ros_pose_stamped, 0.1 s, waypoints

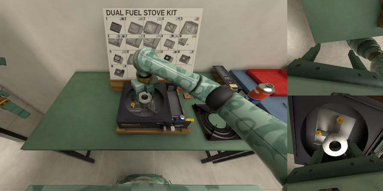R 484 -6 143, 1 -1 -100, 49 -87 1, 71. L 334 431 256, 0 0 -100, -35 -94 0, 87. Base. Head 0 50. Camera 152 0 546, 64 0 -76, 0 -100 0
right_pose: {position: {x: 0.4843, y: -0.0057, z: 0.1426}, orientation: {x: 0.967, y: 0.253, z: 0.003, w: 0.006}}
right_gripper: {position: 0.0712}
left_pose: {position: {x: 0.3342, y: 0.4310, z: 0.2558}, orientation: {x: 0.984, y: -0.177, z: 0.000, w: 0.002}}
left_gripper: {position: 0.0870}
base: {forward: 0.0000, left: 0.0000, turn_left: 0.000}
head: {pan: 0.000, tilt: 0.870}

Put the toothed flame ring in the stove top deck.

right_pose: {position: {x: 0.4855, y: -0.0043, z: 0.1337}, orientation: {x: 0.967, y: 0.253, z: 0.000, w: 0.004}}
right_gripper: {position: 0.0616}
left_pose: {position: {x: 0.3339, y: 0.4308, z: 0.2561}, orientation: {x: 0.983, y: -0.181, z: -0.002, w: 0.001}}
base: {forward: -0.0002, left: 0.0003, turn_left: 0.000}
head: {pan: 0.001, tilt: 0.874}
